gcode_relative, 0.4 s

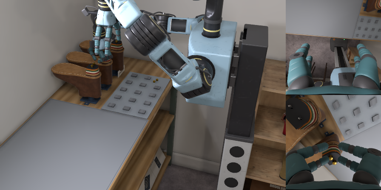R 580 -223 203, 1 0 -100, -83 56 -1, 19, tips 19 -18 109, 19 18 109, -19 18 109, -19 -18 109. L 404 140 484, 0 0 -100, 0 -100 0, 112, tips 19 66 131, 19 -66 131, -19 -66 131, -19 66 131. Base. Camera -43 1357 1088, 21 -82 -54, -97 -26 2

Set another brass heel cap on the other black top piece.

T1 G91 G1 X-66.8 Y-48.1 Z-24.5 A0.1 B-0.1 C1.9 S19.5
T2 G91 G1 X-0.2 Y-0.5 Z0.1
